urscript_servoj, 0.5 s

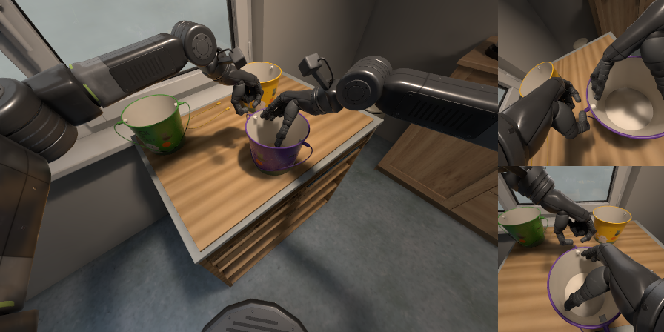R joints 115 32 -94 91 96 -41 51, 610 22 146, -21 54 -82, 93 35 0, 96, tips 15 -13 123, 21 105 125, 4 107 125, -13 107 121, -28 106 101. L joints 117 31 -93 73 101 -57 10, 679 88 146, -10 -14 -99, -83 56 1, 10, tips 17 -29 106, 18 -65 108, 6 -43 74, -10 -40 66, -21 -39 60. Torso joints 106. Base. Head 9 34. Camera 230 13 461, 61 12 -78, 14 -99 -4
servoj([2.0029, 0.5586, -1.6459, 1.5899, 1.6669, -0.7070, 0.8816]) # right
rq_move(0) # right
set_thumb([0.015, -0.013, 0.123]) # right
set_index([0.021, 0.105, 0.125]) # right
set_middle([0.004, 0.107, 0.125]) # right
set_ring([-0.013, 0.107, 0.121]) # right
set_little([-0.028, 0.106, 0.101]) # right
servoj([2.0472, 0.5362, -1.6275, 1.2750, 1.7634, -0.9907, 0.1832]) # left
rq_move(229) # left
set_thumb([0.017, -0.029, 0.106]) # left
set_index([0.018, -0.065, 0.108]) # left
set_middle([0.006, -0.043, 0.074]) # left
set_ring([-0.010, -0.040, 0.066]) # left
set_little([-0.021, -0.039, 0.060]) # left
set_torso([0.106])
set_base([0.000, 0.000, 0.0000])
set_head([0.1486, 0.6010])

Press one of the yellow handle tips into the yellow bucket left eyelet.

servoj([2.0726, 0.5498, -1.6131, 1.5629, 1.7434, -0.7796, 0.8622]) # right
set_index([0.021, 0.106, 0.124]) # right
set_middle([0.004, 0.108, 0.125]) # right
set_little([-0.028, 0.106, 0.102]) # right
servoj([2.0966, 0.5128, -1.5799, 1.1831, 1.8113, -1.0891, 0.1259]) # left
set_thumb([0.017, -0.030, 0.107]) # left
set_base([0.000, 0.000, 0.0001])
